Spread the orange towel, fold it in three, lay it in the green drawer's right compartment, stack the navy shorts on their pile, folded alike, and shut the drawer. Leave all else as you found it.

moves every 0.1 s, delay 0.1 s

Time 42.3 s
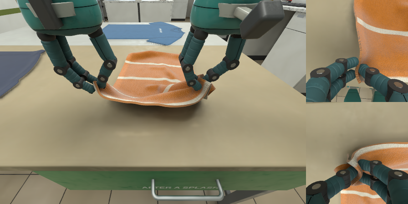C543 R523535300500600507400500499000t500493645i512509646m488509646e595462282 L471535299500600506600500507000t500510647i512495648m488492649e403449279 E500543

R500519480497500500500 L499519479497501500500
R500519480497500500500 L499519480497501500500
R500520480497500500500 L499519481497500500500
R500521482498500500500 L500519482497500500500
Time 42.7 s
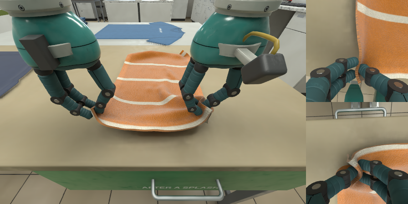C543 R523543291500600502400500499000t500493645i512509646m488509646e595467282 L470543290500600502600500506000t500510647i512495648m488492649e402454280 E500543

R500521483498501500500 L500520482
R500520485 L500519484e503510503
R500518487 L500517487
R500514490 L500512491
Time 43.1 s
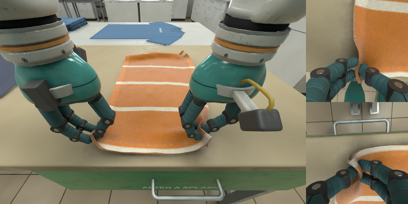C543 R523552284500600500400500500000t500493645i512509646m488509646e595474281 L470551283500600500600500506000t500510647i512495648m488492649e403459281 E500543

R500510494 L500509493
R500506496 L500506496
R500503498
hold
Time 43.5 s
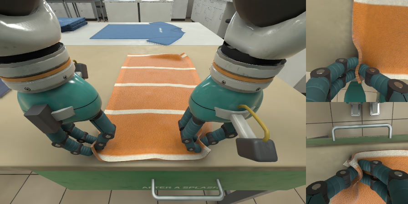C543 R523557280500600500400500500000t500493645i512509646m488509646e595477281 L470556280500600500600500506000t500510647i512495648m488492649e404462282 E500543

L500500500
hold
R500501500t500521488i500485493m500485493 L500501500t500475486i500519490m500522489
R501503500t500505495i500498497m500498497 L500503500t500491494i500503496m500506495
R502504500t500485500i500514500m500514500 L499503500t500512499i500484499m500486498
R502503500t500478501i500521501m500521501 L498502500t500521499i500476499m500480498
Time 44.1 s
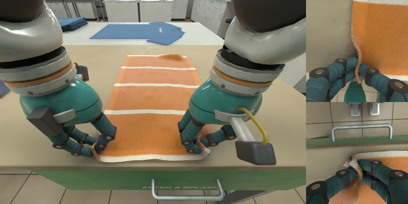C543 R523558280500600500400500500001t500492644i512510645m488510645e595478281 L470557280500600500600500506001t500510646i512493647m488492648e404463282 E500543

R502502500t500474501i500522501m500522501 L498501500t500524500i500476500m500477499
R502501500t500484501m500514501 L498501500t500514500i500486500m500486500
R503501500t500490499i500510500m500509500 L497500500t500504500m500494500
R503501500t500495500 L497500500i500499500
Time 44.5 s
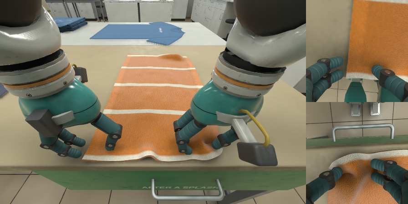C543 R524558280500600500400500500046t500468645i512530646m488530646e596478280 L469557280500600500600500506045t500532645i512470647m488470646e403463281 E500543

R504501500t500498500 L497500500
R504501500t500508499i500495500m500495500 L497500500
R504501500t500518496i500487498m500486498 L497500500
R505501500t500525493i500480496m500480496 L497500500
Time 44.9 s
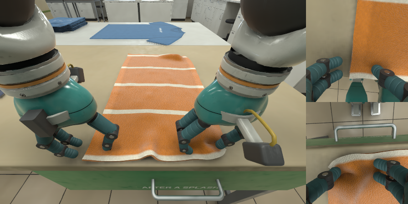C543 R526558280500600500400500500046t500469645i512532646m488531646e597478280 L468557280500600500600500506044t500531645i512470647m488470646e402463281 E500543

R505501500i500483496m500483496 L497500500
R505501500t500508499i500491499m500491499e503496499 L496500500
R505500500t500499502i500498501m500498501 L496500500
R505500500t500495504i500501502m500501502 L496500500
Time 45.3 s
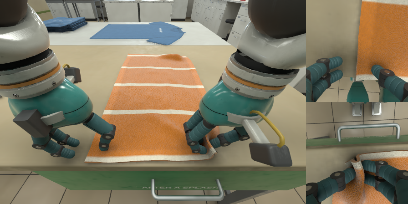C543 R528558280500600500400500500008t500489640i512514643m488514643e599477279 L466557280500600500600500506044t500531645i512470647m488470646e401463280 E500543

R504500500t500496503i500502502m500502502 L497500500
Rt500496503
R501500500t500497502i500502501m500501501
Ri500501501m500501501
Rt500498501
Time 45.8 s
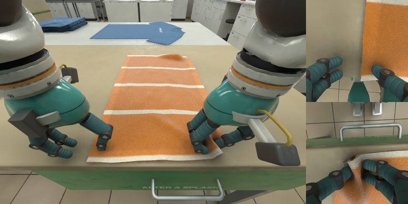C543 R529558280500600500400500500016t500483644i512517645m488516645e600476278 L466557280500600500600500506044t500531645i512470647m488470646e400462279 E500543

R500500500500499500500t500498501i500501501m500501501 L500499501
R500498500500498500500 L500497501500498500500
R500494500500496500500 L500494501500496500500
R500489501500493500500 L500491500500494500500
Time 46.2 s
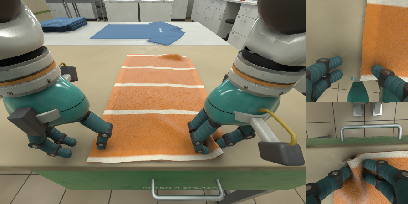C543 R529557280500600500400500498018t500482645i512517646m488517646e600476278 L466556280500600500600500508044t500531645i512470647m488470646e399462279 E500543

R500486501500491500500 L500488500500492500500
R500484501500489500500 L500487500500489500500
R500485501500487500500t500494500i500506500m500506500 L500488501500487500500
R500489501500485500500t500487500i500513500m500513500 L500491502500485500500
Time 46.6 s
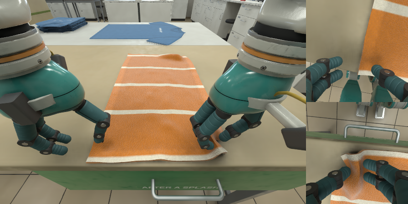C543 R529551281500600500401500483019t500481645i512518646m488517646e601471278 L466551280500600500598500522044t500531645i512470647m488470646e398460279 E500543

R500494501500484500500 L500494502500484500500e499495499
R500496501500484500500 L500495501500484500500
R500496501500484500500 L500495501500484500500
R500496501500483500500 L501497501499484500500
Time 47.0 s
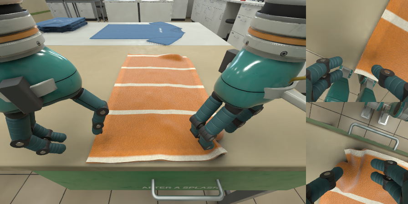C543 R529548281500600500408500460043t500469645i512530646m488530646e601468279 L465548281500600500589500545044t500531645i512470647m488470646e397458278 E500543

R499496502500483500500 L501497501499484500500
R499497502500484500500 L501497501500485500500
R500497501500484500500 L501497502500484500500
R500497501500484500500 L501497502500484500500
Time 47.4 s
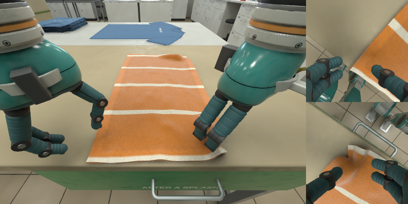C543 R529547282500600500421500438045t500469645i512530646m488530646e600466279 L466547281500600500576500565044t500531645i512470647m488470646e397458278 E500543

R500497501500483500500 L501497501500484500500
R500498502500483500500 L501497501500484500500e501497501
R500498502500484500500e498493501 L501498501500485500500
R500498501500484500500 L502498502500485500500
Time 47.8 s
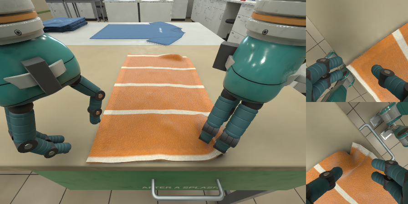C543 R529546282500600500439499420045t500469645i512530646m488530646e601464279 L466545282500600500558500581044t500531645i512470647m488470646e397458278 E500543

R500498501500483500500 L502498502500484500500
R500499501500484500500 L502499501500484500500
R500498502500484500500 L502499501500484500500
R500499501500483499500 L502499501500484500500
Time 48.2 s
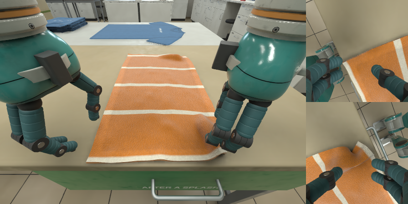C543 R529545283499600500464500407045t500469645i512530646m488530646e600462279 L467545282500600500534500594044t500531645i512470647m488470646e397458278 E500543

R500499501500484499500 L503499501500485500500
R500499501500484500500 L503499502500485500500
R500500502500485500500 L502500502500485500500
R500500501500487500500 L502500501500487500500
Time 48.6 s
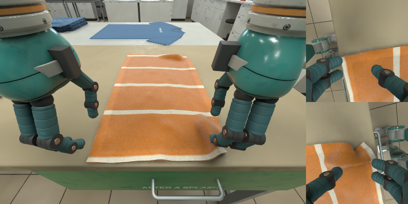C543 R529545283500600500485500401045t500469645i512530646m488530646e600461279 L468544283500600500514500599044t500531645i512470647m488470646e398459278 E500543

R500500501500489500500 L501500500500490500500
R500500500500492500500 L501500500500493500500
R500500500500495500500 L501500501500496500500e501497501
L500500501500498500500
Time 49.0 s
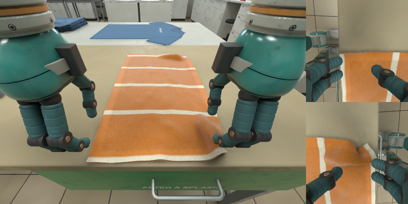C543 R529545284500600500499500400045t500469645i512530646m488530646e599461279 L469544283500600500500500600044t500531645i512470647m488470646e398460278 E500543

L500500500
hold
hold
R500501501 L501501500
R500502502 L502503500
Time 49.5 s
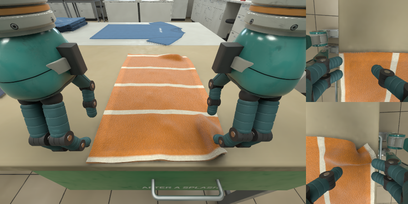C543 R529545284500600500501500400045t500469645i512530646m488530646e599461279 L469544283500600500499500600044t500531645i512470647m488470646e399459279 E500543

R501504502 L503505501
R501506503 L504506501
R501508503 L505508500
R501509503 L505510500
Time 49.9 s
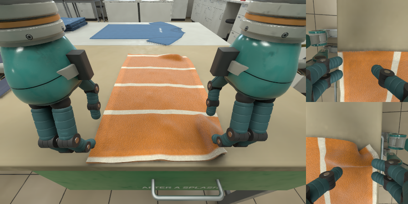C543 R530547285500600500500500400045t500469645i512530646m488530646e599462279 L471547283500600500499500600044t500531645i512470647m488470646e400461280 E500543

R501510502 L504511500
R501511501 L503511501
R502511501 L502511500
R504512500 L502511500
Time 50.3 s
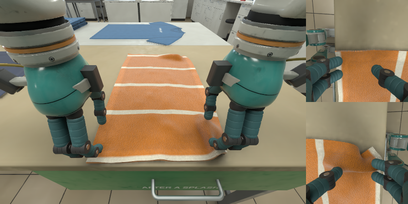C543 R530552286500600500501500400045t500469645i512530646m488530646e599465280 L472552283500600500499500600044t500531645i512470647m488470646e402465281 E500543

R505512499 L502510500
R505511499 L501510500
R506509498 L501509500
R507508498 L501508500
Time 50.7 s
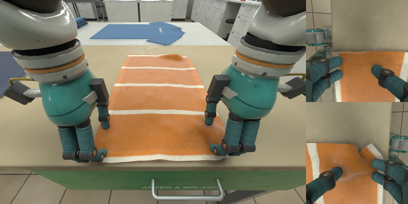C543 R532556285500600500500500400045t500469645i512530646m488530646e600468279 L473556284500600500499500600044t500531645i512470647m488470646e403468281 E500543

R507506497 L501506500
R506505497 L500504500
R505503498 L500502500
R504503498i500500501 L500502500
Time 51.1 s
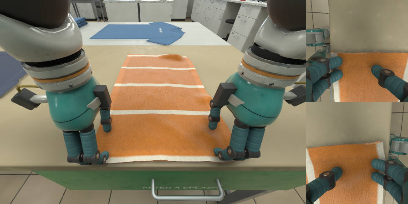C543 R535558284500600500500500400044t500469645i512530646m488530646e602469278 L473558284500600500500500600044t500531645i512470647m488470646e404470282 E500543

hold
R502502499t500500501m500501501
hold
Ri500502501m500502501
Rt500504500i500497501m500497501 Lt500496500i500504500m500503500
R502503501t500506500i500496501m500496501 L500501501t500495500i500505500m500504500
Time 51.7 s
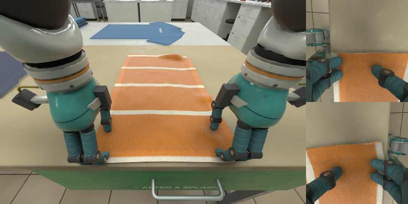C543 R535558284500600499500499400043t500468646i512529646m488529646e603469277 L473558284500600500500500600044t500531645i512470646m488470646e404470282 E500543

R502503502i500495500m500495500 L500501502t500495500m500504500
R501503503t500506500i500495500m500495500 L500502503t500495500i500505500m500504500
R501503504t500506500i500495500m500494500 L500502504t500495500i500505500m500504500
R501503504501500500500t500506500i500495500 Lt500495500m500504500
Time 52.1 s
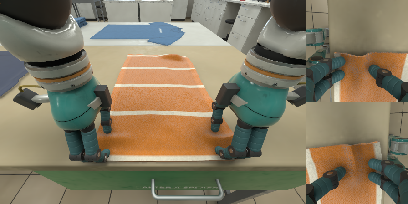C543 R535558284500600499500499400034t500474646i512525646m488525647e603469277 L473558284500600500499500600035t500526645i512474646m488474646e404470282 E500543

R501503503t500506500i500495500m500495500 L499501503t500495500i500504500m500504500
R501503503t500506499i500496500m500495500 L499502503t500495500i500504500m500504500
R501503503t500506499i500496500m500495500 L499502503t500495500i500504500m500504500
R500503503t500506500i500496501m500496501 L500502502t500495500i500504500
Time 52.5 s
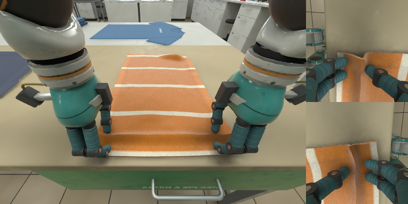C543 R535558285500600500500500400022t500481646i512519646m488519646e603469277 L473558285500600500499500600025t500521645i512479646m488478646e404470282 E500543

R500503503m500496500 L499502503t500495500i500504500m500504500
R500503503t500504500i500496500m500495500 L499502503t500495500i500504501m500503501
R500503503t500505500i500495500m500495500 L499502503t500495500i500504501m500503501
R501503503t500505500m500495500 Lt500495500i500504500m500504500
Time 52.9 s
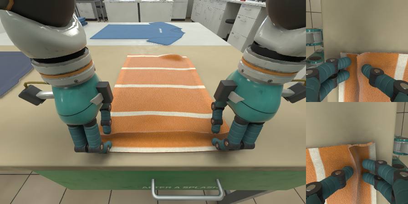C543 R535558286500600500500500400012t500486646i512516646m488515646e603469277 L473558286500600500500500600015t500515645i512483646m488482646e404470282 E500543

R501503503t500505500i500496500m500496500 L499502502t500495500i500506500m500505500
R501503504t500506499i500495500m500495500 L499502503t500495500i500506500m500505500
Rt500506499m500495500 L500502503t500494500i500506500m500505500
R500504503t500502499i500495500m500497500 L499503503t500499499i500507499m500506499e502498501
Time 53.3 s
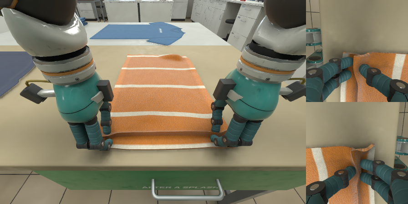C543 R535558288500600500501500400004t500490646i512512647m488511647e603469278 L473558287500600500499500600009t500511646i512486648m488484647e404469282 E500543

R500504504t500501499i500497499m500499499 L499503503i500503499m500506500
Rt500511495i500493497m500492497 L499503503t500500499m500506499
Rt500520490i500486494m500485493 Lm500506499
Rt500526485i500481491m500480490 Lm500507500
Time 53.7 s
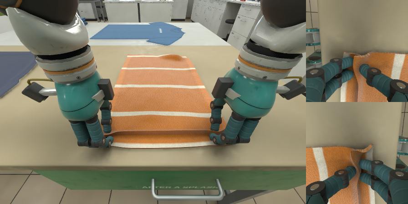C543 R535558288500600500501500400003t500490646i512511646m488510647e602469278 L473558288500600500500500600008t500512646i512487648m488488647e405469282 E500543

Rm500480491
Li500503499m500502499
Rt500524486 Lt500489496i500510497m500508496
R501501501 L499501502t500480491i500517493m500515493
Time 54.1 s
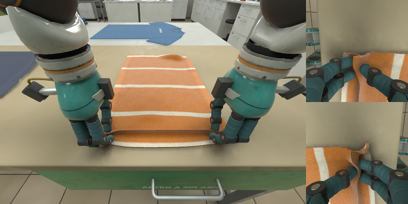C543 R535558288500600500501500400001t500492645i512510646m488510646e602469278 L473558288500600500500500600007t500513646i512487648m488490648e405469282 E500543

R501498501e499495501 L499498502t500474486i500522490m500520490
R500494502 L499494502
R500489503i500483492 L500489503m500519491
R500485504 L500485504
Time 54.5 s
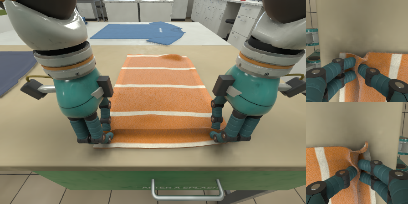C543 R535557289500600500500500400000t500492645i512509646m488510646e602467278 L473557288500600500499500600001t500510645i512491647m488492646e404468282 E500543

R500483506 L500483506
R499483508499500500500 L500482508499500500500
R499484510498500500500 L500483510498500500500
R500484512498500500500 L500484512498500500500
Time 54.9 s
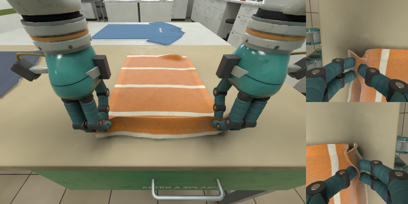C543 R535550291500600500500500400000t500492645i512509646m488510646e603463277 L473549291500600500499500600001t500510645i512491647m488492646e403463282 E500543

R500484514498500500500 L500484515498500500500
R500486514497500500500 L500485516497500500500
R500488516497500500500 L500487518497500500500
R500491517497500500500 L500491518498500500500
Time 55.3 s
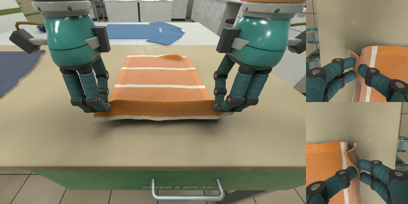C543 R535543297500600496500496400000t500492645i512509646m488510647e602459278 L473542297500600496499504600001t500510645i512491647m488492646e404459281 E500543

R500494517 L499494518498500500500
R500496517498500500500 L500496518497500500500
R500497518497500500500 L500498519497500500500
R500499519497500500500 L500499520498500501500
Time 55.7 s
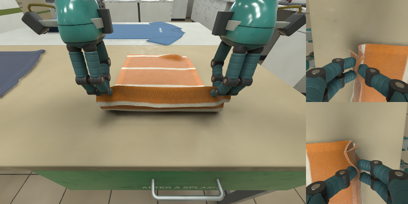C543 R535539305500600492501492400000t500492645i512509646m488510647e599459280 L473539306500600491499509600001t500509645i512491647m488492646e406459283 E500543

R500499519497500500500 L500499521498500500500
R500500519497500500500e488500506 L499499522497500500500
R500500520497500500500 L499500521497500500500
R500500519498500500500 L500500520498500500500
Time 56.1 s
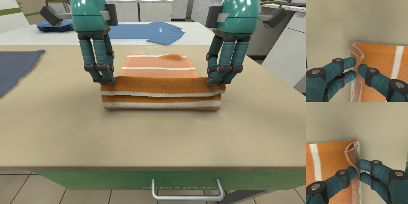C543 R535539314500599487501487401000t500492645i512509646m488510647e594459282 L473538315500599487499513599001t500509645i512491647m488492647e411461285 E500543

R500500518498500500500 L500501520498500500500
R500502519498500500500 L500502520498500500500
R500504519498500499500 L499505520498500501500
R500507518498500499500 L499508520498500501500
